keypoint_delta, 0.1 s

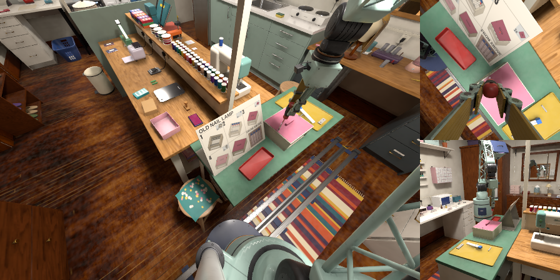R 405 492 509, 0 100 0, 16 0 99, 31. Base. Camera 1565, 0 84 55, 100 0 0

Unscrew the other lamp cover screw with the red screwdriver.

R500499501498500533502500467 B500500500
